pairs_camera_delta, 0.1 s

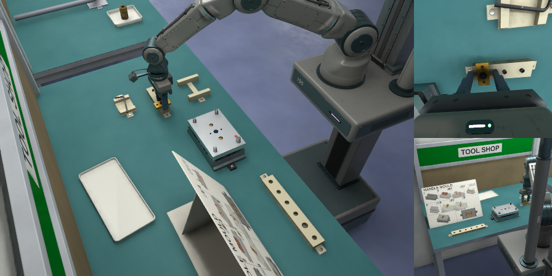R -165 -131 1328, 1 67 75, -46 -66 59, 46. Base. Camera 943, -1 -66 -75

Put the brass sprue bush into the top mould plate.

position x=+1 y=-1 z=+0 rotation rx=-0.6 ry=-0.2 rz=+0.2 grip=-40 | base forward=+0 left=+0 turn_left=+0.0
